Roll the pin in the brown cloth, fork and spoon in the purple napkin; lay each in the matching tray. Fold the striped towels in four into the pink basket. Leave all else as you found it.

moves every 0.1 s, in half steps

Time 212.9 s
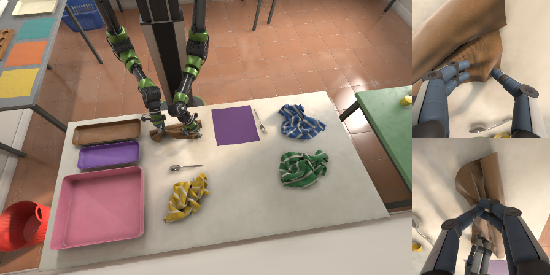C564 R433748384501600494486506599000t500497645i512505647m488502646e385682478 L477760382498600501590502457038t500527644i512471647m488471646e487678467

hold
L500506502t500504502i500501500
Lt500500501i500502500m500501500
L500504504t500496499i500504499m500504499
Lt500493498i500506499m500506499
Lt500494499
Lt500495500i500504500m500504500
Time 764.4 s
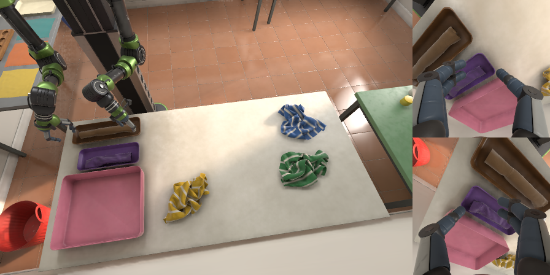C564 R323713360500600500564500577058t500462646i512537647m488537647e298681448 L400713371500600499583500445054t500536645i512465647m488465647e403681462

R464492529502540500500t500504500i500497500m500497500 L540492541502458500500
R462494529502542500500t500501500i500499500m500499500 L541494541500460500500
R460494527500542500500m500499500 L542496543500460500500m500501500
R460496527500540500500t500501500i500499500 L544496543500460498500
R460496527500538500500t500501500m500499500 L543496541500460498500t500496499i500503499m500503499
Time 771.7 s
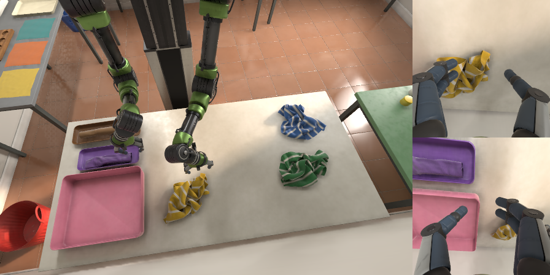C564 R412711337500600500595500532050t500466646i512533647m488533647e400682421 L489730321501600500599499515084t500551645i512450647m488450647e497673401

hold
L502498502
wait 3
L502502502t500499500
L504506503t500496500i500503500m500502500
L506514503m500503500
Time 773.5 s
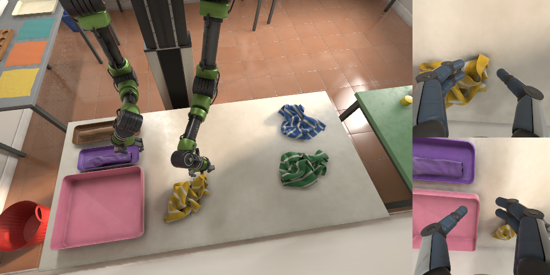C564 R412711337500600500595500532050t500466646i512533647m488533647e400682421 L492745321500600500599500515056t500536645i512463647m488463647e498673400

L506550503t500495500i500505500m500505500
L504552503t500495500i500505500m500505500
L502554502t500496500i500505500m500505500
L502546502t500499500i500501500m500502500
L502534502t500495499i500504499m500505499
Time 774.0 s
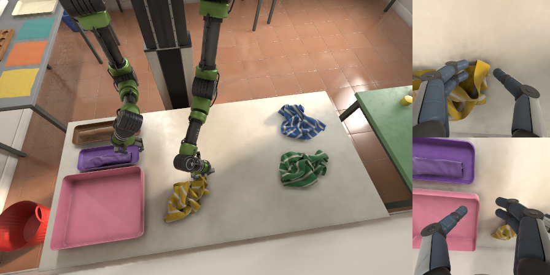C564 R412711338500600500595500532050t500466646i512533647m488533647e400682421 L493756321500600500599500515044t500530646i512469647m488469647e497671396

L501518504t500499500i500503500m500503500
L499508504t500496499i500504499m500504499
Lt500501500i500501500m500501500
hold
Lm500499500
hold
L502500500
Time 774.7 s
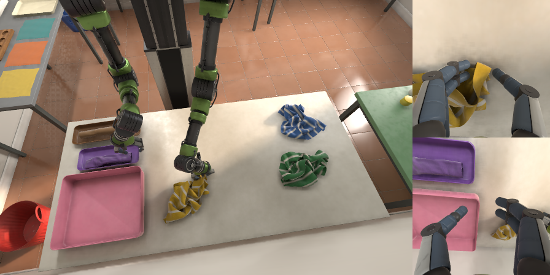C564 R412711338500600500595500532050t500466646i512533647m488533647e400682421 L493759321500600500599500515040t500529645i512472646m488472646e497671395

L506502499
L507502497
hold
hold
hold
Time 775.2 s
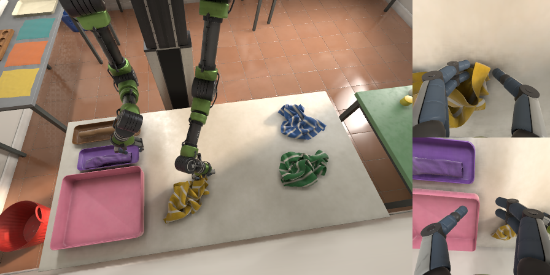C564 R412711338500600500595500532050t500466646i512533647m488533647e400682421 L494760320500600500599500515040t500529645i512472646m488472646e497670395

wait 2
L502500502
hold
L502502502t500499500i500501500m500501500
Lt500494499i500505499m500505499
L500500502t500500501i500500501m500500501
Lt500496499i500504499m500504499
Lt500499501i500502501m500502501
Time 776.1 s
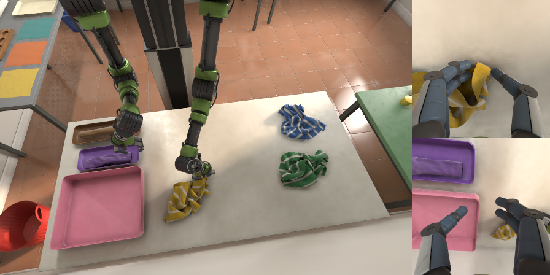C564 R412711338500600500595500532050t500466646i512533647m488533647e400682421 L494760320500600500599500515035t500526645i512475646m488474646e497670394

Lt500496500i500504500m500504500
Lt500497501i500504501
Lt500496500i500504500m500504500
L502502502500500502500t500496500i500505500m500504500
Lm500504500
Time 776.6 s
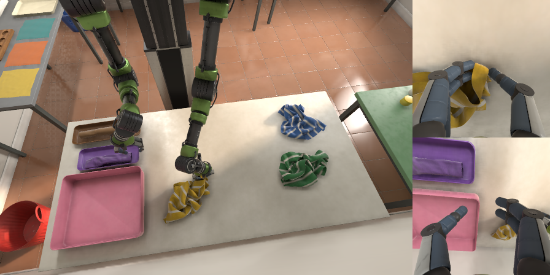C564 R412711338500600500595500532050t500466646i512533647m488533647e400682421 L494760320499600500599501515025t500521645i512480647m488478646e497670395

Lt500496500i500504500m500504500
Li500503500m500504500
Lt500495500i500504500m500504501
Lm500504501
L502500502500500502500t500495500i500505500m500504500
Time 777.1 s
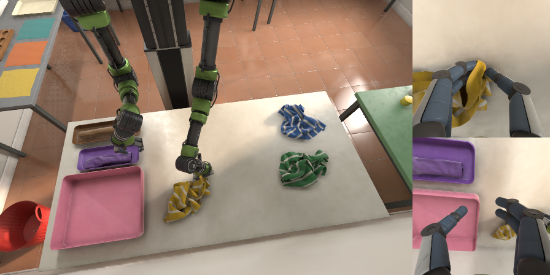C564 R412711338500600500595500532050t500466646i512533647m488533647e400682421 L494760320499600500599501515016t500516646i512484647m488482647e497670395

L502502502m500505500
Lt500496500i500505500m500505500
L502502502500500502500m500505500
Lt500495500i500506500m500505500
L503502505499500504500t500495500i500506500m500505500
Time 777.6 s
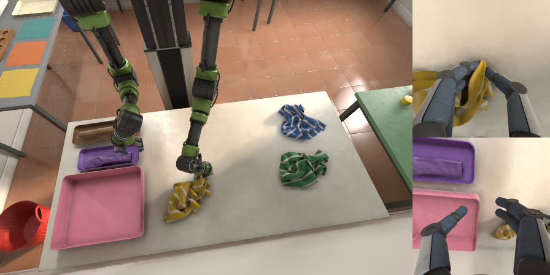C564 R412711338500600500595500532050t500466646i512533647m488533647e400682420 L493760320497600499599503515006t500512646i512490647m488488647e498671395

Lt500494500i500506500m500505500
Lt500494500i500506500m500505500
L501502504t500494499i500507499m500506499
Lt500493499m500506499
Lt500498499i500504499m500507500
Li500504498m500504499
Lt500491496i500509496m500506497
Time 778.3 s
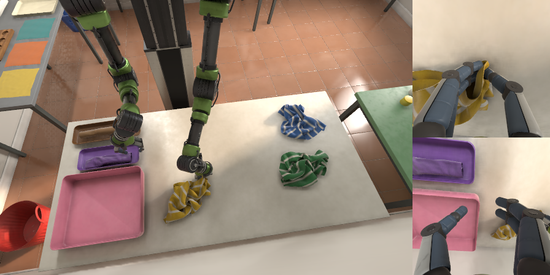C564 R412711338500600500595500532050t500466646i512533647m488533647e400682420 L493760320495600499599505515000t500509647i512495648m488492648e498671396

Lt500484493i500513494m500510495
Lt500480490i500516492m500513493
Lm500513494
hold
Rt500499500m500501500 L501500504
R502498502496500499500 L500486502500502498500
R504496503492500497500t500498500i500502500m500502500 L498468502499506496500
R505492505488500496500t500498500 L496440497497510493500
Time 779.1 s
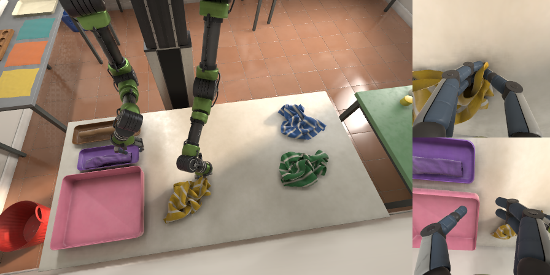C564 R412711337501600498595500532051t500465646i512534647m488534647e400682421 L493758320496600499599504514000t500506646i512495648m488492647e498672397

R507490507483500493500t500497500i500503500m500503500 L494416497493514491500
R509488507479500491500 L493406495489520490500
R511488508477498489500t500497500i500503500m500503500 L493406495483524491500
R513488506475496488500 L495410493479528493500
R514488504475492488500t500498500i500503500m500502500 L495414491477530493500
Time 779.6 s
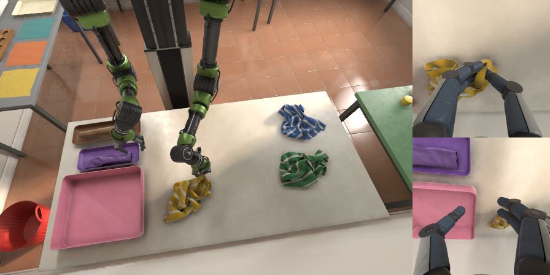C564 R414709338507598484594499533058t500462646i512537647m488537647e397681429 L492740318501599490600498499000t500506646i512495648m488492647e499676406

R516486502473490488500i500502500 L496418489473532490500
R516486502474486486500t500498500i500502500m500502500 L497422490471532488500
R516486500474486486500 L497424492469534487500
R516488500474486486500t500498500i500502500m500503500 L497424492470532485500
R516488500474486486500t500498500m500502500 L499422492470532484500
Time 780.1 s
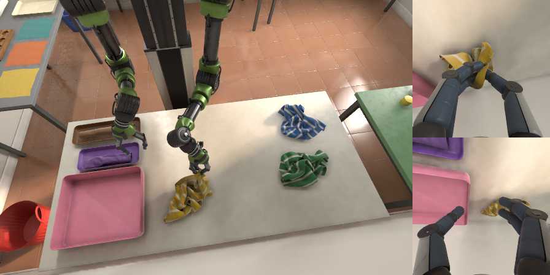C564 R417706337518593467591497542062t500460646i512539647m488539647e393680439 L491723315505595469597488477000t500506646i512495648m488492647e501679417

R516488502474486486500t500498500i500502500m500502500 L499420492470530484500
R516488500474486486500 L501416492470530482500
R516488500476486486500t500498500i500502500m500502500 L503414492470528482500
R516488498476486486500 L503410490469526479500
R516488498476486484500t500498500i500502500m500502500 L501410490469524479500
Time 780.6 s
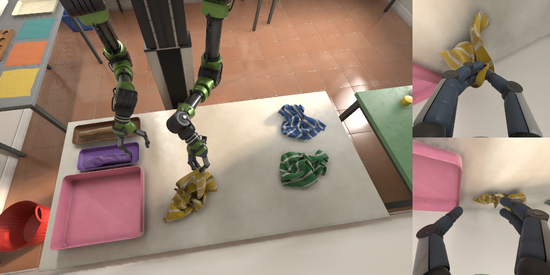C564 R421704337531583454586497551067t500457646i512541647m488541647e389677450 L492705312508585449587469462000t500506646i512495648m488492647e504681426

R516490498476486484500i500502500m500502500 L501410492469524477500
R519490497476486484500t500498500i500502500m500502500 L501408492469524477500
R519490497476486484500 L503406492469522475500
R519488497476486484500t500498500i500502500m500502500 L503404492469520475500
R519488497476488484500 L501404492469518475500
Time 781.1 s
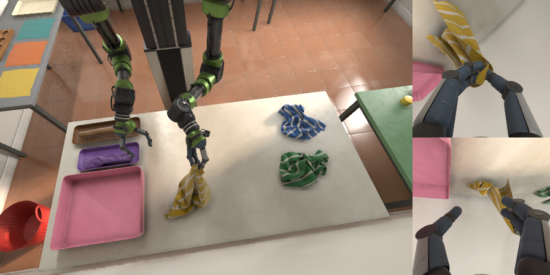C564 R425701335545570445579497561071t500455646i512544647m488544647e388674458 L492685310511570430573446458000t500506646i512495648m488492647e506681432

R519488497476488484500t500498500i500502500m500502500 L501404492469518475500
R521490497476488482500 L501402494469516477500
R521490497476488482500i500502500m500502500 L503398494467514477500
R523490495476490482500t500499500 L503396494467510477500
R523488493477490480500t500499500 L503396494467510477500
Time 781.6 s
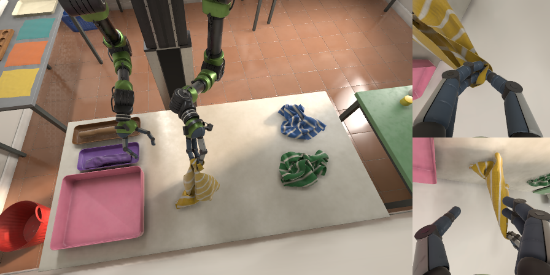C564 R430699334558554438574499568075t500453646i512546647m488546647e388672463 L493664307513550415557426465000t500506646i512495648m488492647e507682435

R525488496477490480500i500501500m500501500 L505394497467508479500
R525488494477492478500t500498500i500501500m500501500 L507392497467508479500
R527488494477492478500 L508390497467506479500
R527488492477492478500i500502500m500502500 L508388497467504479500
R527488492479492479500m500501500 L508388497468504481500
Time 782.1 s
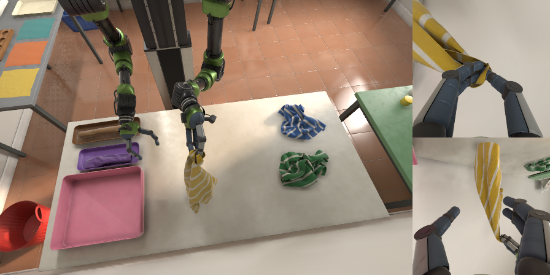C564 R436696332568533435569500572078t500452646i512547647m488547647e389671464 L494641306514527405543412482000t500505646i512495648m488492647e507682433

R527490494479492479500i500501500m500501500 L508392497470502484500
R523492495482494483500 L508412499473502488500
R518494499488496486500 L508434501479500491500
R512496500 L504460503
R506496501497498495500
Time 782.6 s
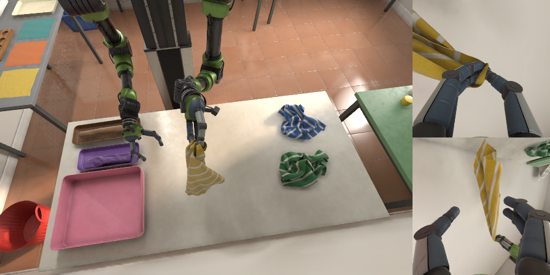C564 R440694330574518435566500575079t500451646i512548647m488547647e389672462 L495623305515509402535406497000t500505646i512495648m488492647e505681429

hold
hold
hold
hold
hold
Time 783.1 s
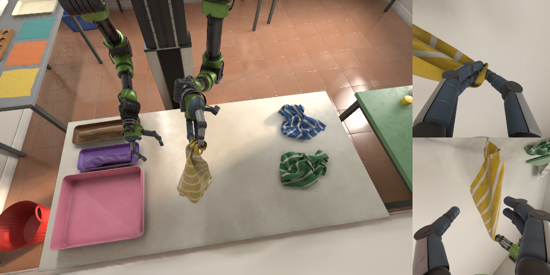C564 R440694330574517435566500575079t500451646i512548647m488547647e389672462 L495622305515508401534406498000t500505646i512495648m488492647e505681429

hold
hold
hold
hold
hold
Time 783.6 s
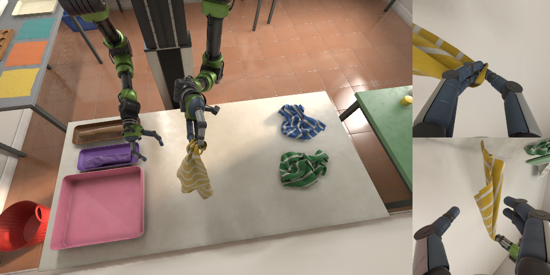C564 R440694330574517435566500575079t500451646i512548647m488547647e389672462 L495622305515508401534406498000t500505646i512495648m488492647e505681429

hold
hold
hold
hold
hold
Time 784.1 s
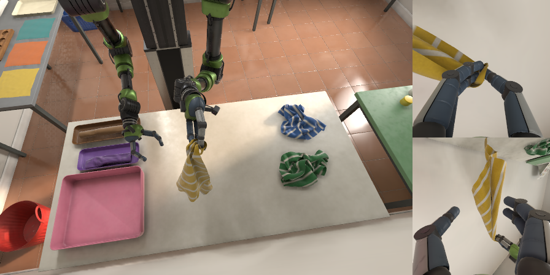C564 R440694330574517435566500575079t500451646i512548647m488547647e389672462 L495622305515508401534406498000t500505646i512495648m488492647e505681429

hold
hold
hold
hold
hold
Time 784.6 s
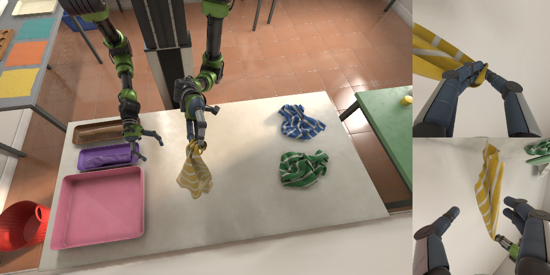C564 R440694330574517435566500575079t500451646i512548647m488547647e389672462 L495622305515508401534406498000t500505646i512495648m488492647e505681429

hold
hold
hold
hold
hold
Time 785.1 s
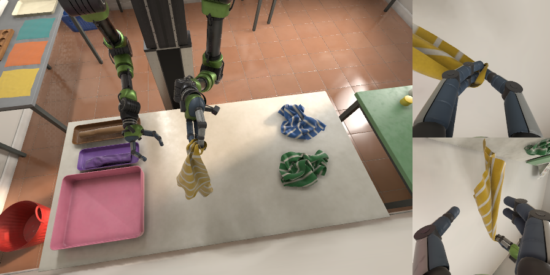C564 R440694330574517435566500575079t500451646i512548647m488547647e389672462 L495622305515508401534406498000t500505646i512495648m488492647e505681429

hold
hold
hold
hold
hold
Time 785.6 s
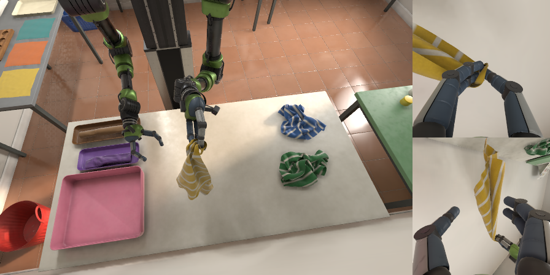C564 R440694330574517435566500575079t500451646i512548647m488547647e389672462 L495622305515508401534406498000t500505646i512495648m488492647e505681429

hold
hold
hold
hold
hold
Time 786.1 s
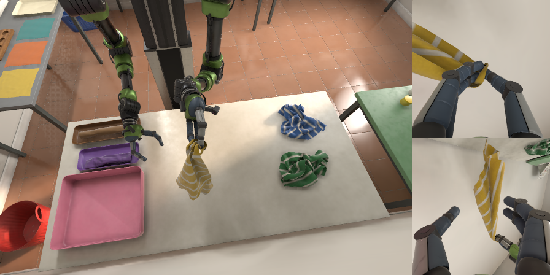C564 R440694330574517435566500575079t500451646i512548647m488547647e389672462 L495622305515508401534406498000t500505646i512495648m488492647e505681429

hold
hold
hold
hold
hold
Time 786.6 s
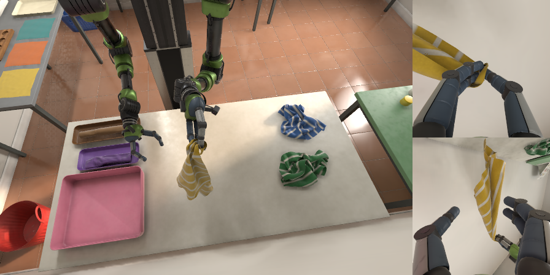C564 R440694330574517435566500575079t500451646i512548647m488547647e389672462 L495622305515508401534406498000t500505646i512495648m488492647e505681429

hold
hold
hold
hold
hold
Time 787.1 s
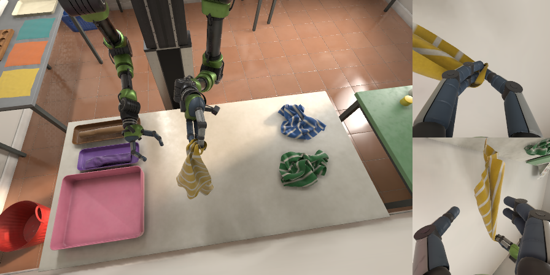C564 R440694330574517435566500575079t500451646i512548647m488547647e389672462 L495622305515508401534406498000t500505646i512495648m488492647e505681429

hold
hold
hold
hold
hold
hold
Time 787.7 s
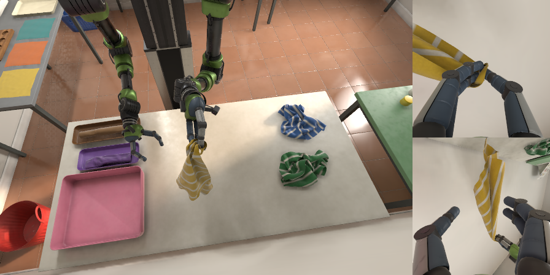C564 R440694330574517435566500575079t500451646i512548647m488547647e389672462 L495622305515508401534406498000t500505646i512495648m488492647e505681429

R507508505502504500500
R515516508500508500500
R526524514498512498500t500504500i500497500m500497500
R536528517496516497500t500503500
R546532519494520497500t500504500i500497500m500497500
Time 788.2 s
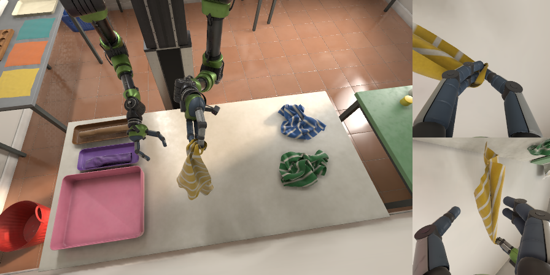C564 R444698332570517431570499571075t500454646i512546647m488546647e382672460 L495622305515508401534406498000t500505646i512495648m488492647e505681429

R552532520494522497500t500502500i500498500m500498500
R556534520494522497500t500504500i500497500m500497500
R556534518496522497500t500501500m500498500
R558534517496522497500t500504500i500497500m500497500 L502498502
R559532515496522497500t500501500
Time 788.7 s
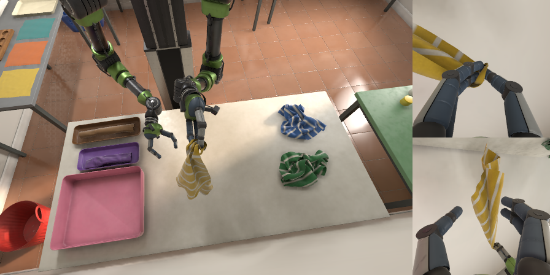C564 R454705335560513421580500560069t500457646i512543647m488543647e374675445 L495622305515508401534406497000t500505646i512495648m488492647e505681429

R562532515496522497500t500504500i500498500m500497500
R563530513496522497500t500501500i500499500m500499500
R565528513496522497500t500500499i500499500
R567526514496522499500t500499500i500499500m500499500
R567524514498522500500
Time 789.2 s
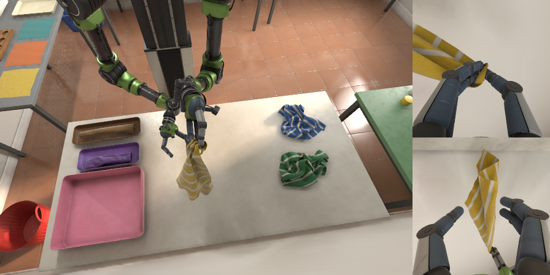C564 R468712337545509411589500545065t500459645i512541647m488541647e385680429 L495622305515508401534406498000t500505646i512495648m488492647e505681429

R563522513498520500500
R553518512498516498500
R539512510498512500500
R521506505
R510502503
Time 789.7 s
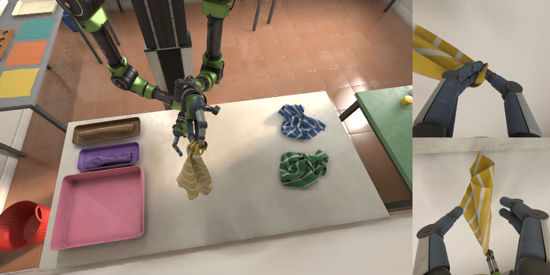C564 R478716339534507406594500534065t500458646i512541647m488540647e399682423 L496622305515508401535406498000t500505646i512495648m488492647e505681429

hold
hold
hold
hold
R496498499500496498500t500501500i500499500 L502498502498502500500
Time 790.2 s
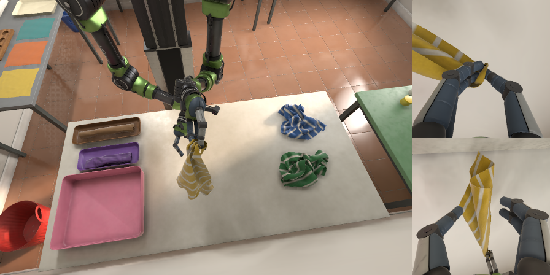C564 R479716339534507406594500534065t500458646i512541647m488540647e399682423 L495622305515508401534406498000t500505646i512495648m488492647e505681429

R492494497503492496500 L502498502498504498500
R485492494505484495500 L504498501498508498500
R481488491507478495500 L506498501496512497500
R475488490507474493500i500499500m500499500 L508498501496516499500
R475486490507472493500 L508498501494516499500
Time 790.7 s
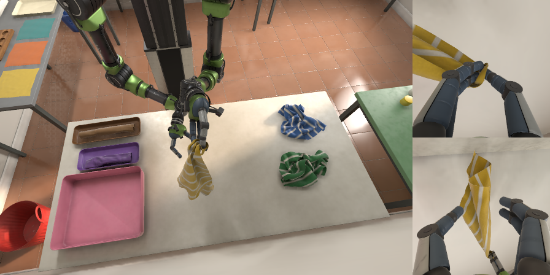C564 R476714337547510412588495546064t500459646i512540647m488540647e391681426 L497622305508506400533406497000t500505646i512495648m488492647e507681431

R475486490507474493500 L508498501494516499500
R475484488505474495500t500501500 L510500501496516497500
R475484488505476495500i500499500m500499500 L510500501496518497500
R475486488503476496500 L510498501496518499500
R475486488503478496500 L510498501496516499500
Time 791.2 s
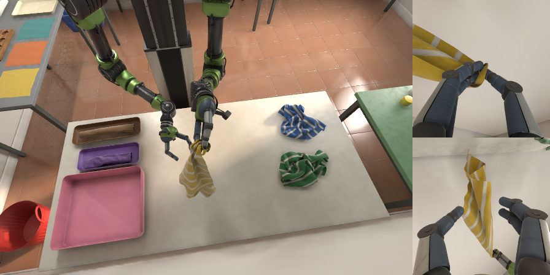C564 R471711334563511423578490562062t500460646i512539647m488539647e382679434 L498622304495503400532405496000t500505646i512495648m488492647e508682434

R475486488503478496500t500501500 L508498501498516500500
R476486486503478496500i500499500m500499500 L508500499498516500500
R475486488503480496500 L510498499498516500500
R475486488501480496500 L510500499498518500500
R475486488501482496500t500501500 L510498501500518500500
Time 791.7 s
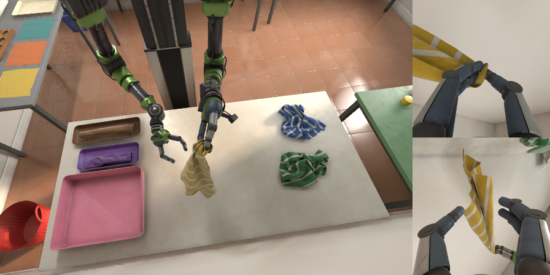C564 R467709332573511433568486572061t500460646i512539647m488539647e381678442 L500622304484502401531405494000t500505646i512495648m488492647e508682434

R475486488498482498500 L510498501500518500500
R475486488498482498500 L510498501500516500500
R475486488498482498500 L508498501500516500500
R475486488497480495500t500501500 L508498501500516500500
R478484487497480495500i500499500m500499500 L510498499500518500500
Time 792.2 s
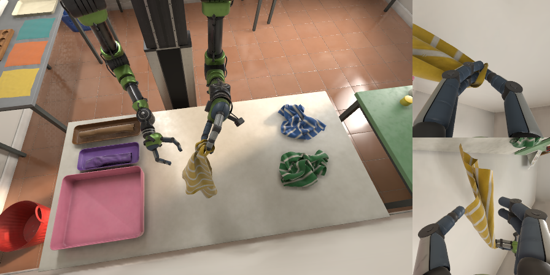C564 R461706329583508445556486582060t500461646i512539647m488539647e385677448 L501622303471502404530405489000t500505646i512495648m488492647e509682433

R478486487496480497500 L510498499500518500500
R477488489496480497500 L510498499502518500500
R475488488494480497500t500501500 L508498499502518500500
R475486488492480497500i500499500m500499500 L510498501502518498500
R476484486490478499500 L508498501502518498500
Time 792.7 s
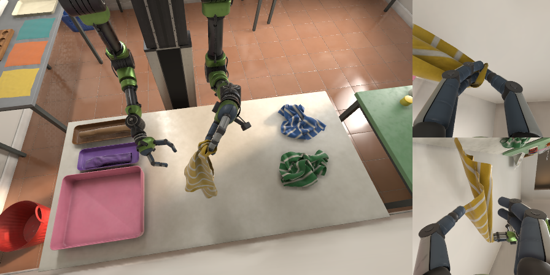C564 R457703326590504457543488590058t500462646i512538647m488538647e393678447 L503622303459503409527405484000t500505646i512495648m488492647e510681430

R476486486490478499500 L510498501502518498500
R476486486490476499500t500501500 L510498499502518500500
R476486486490476499500i500499500m500499500 L508498499504518501500
R476486486490474499500 L508496499504518501500
R478488487490472499500 L508496499504518499500
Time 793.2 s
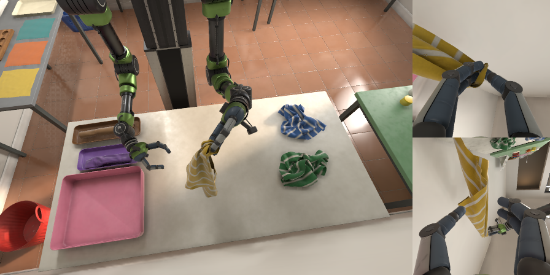C564 R452700323597501474526495596057t500463646i512537647m488537647e398680440 L505622302447505415525406479000t500505646i512495648m488492647e512681426

R480488487490472501500i500499500m500499500 L508498499504518499500
R483490491490478501500 L508498501504514499500
R485492494492482501500 L506498501504512499500
hold
hold
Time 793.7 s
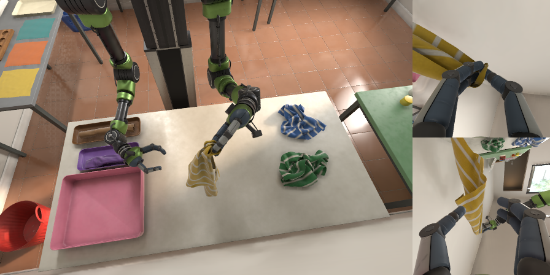C564 R449699321599500487513500599056t500463646i512536647m488536647e400681431 L506622302439508421522406474000t500505646i512495648m488492647e514680421

hold
hold
R500498502
hold
hold
hold
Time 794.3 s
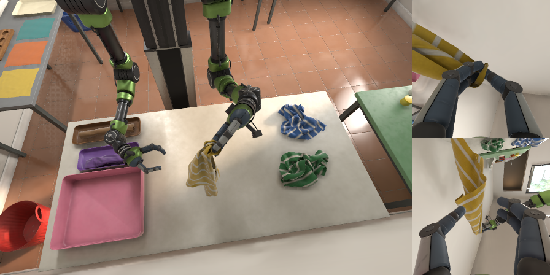C564 R449699321599500488512500599056t500463646i512536647m488536647e400681430 L506622302439508421522406474000t500505646i512495648m488492647e514680421

hold
hold
hold
hold
R499500504502504500500 L497500504499498504500
R501502504504506499500 L493500503501496508500
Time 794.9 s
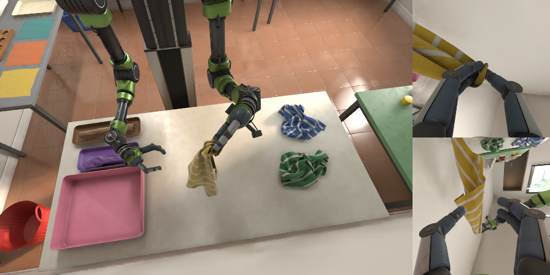C564 R449699321599500487513500599056t500463646i512536647m488536647e400681430 L506622302440508421522406474000t500505646i512495648m488492647e514680421

R501506506506512499500 L489502504502492514500
R503508508508518499500 L485502504501490518500
R503510510510522499500 L483504506501488522500
R502510512510524499500 L481504505502488525500
R502510512510524501500 L481504503502486525500
